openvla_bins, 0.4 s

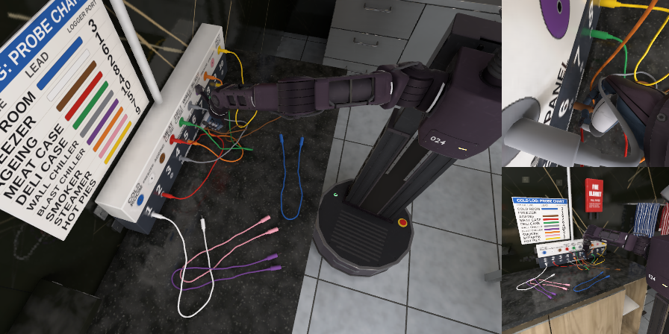R -172 -132 1061, -65 64 41, 31 -26 91, 1, tips 11 29 90, 15 47 92, 5 38 52, -9 36 47, -18 35 42. Base. Camera 903, -3 -50 -87

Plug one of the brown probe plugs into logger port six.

122 126 129 127 129 128 0 128 128 128 128 128 128 128 128 128 128 128 128 128 128 128 128 128 128
